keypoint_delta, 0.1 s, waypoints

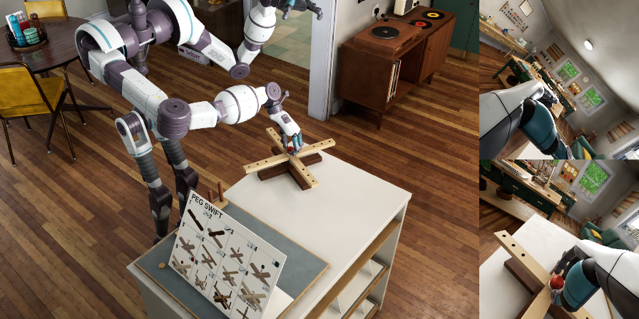R 146 1212 1535, -1 100 -3, 59 -2 -81, 33, tips 22 32 152, 34 88 154, 8 84 154. L 219 767 1870, 2 12 -99, -100 3 -2, 119, tips 21 14 152, 30 -130 154, 6 -130 154. Base. Camera 1329, -4 64 77, 100 6 0

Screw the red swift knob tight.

R499501496476500490526500512t500494501i500503500m501506501 L500500499499501500499501500 B501499500
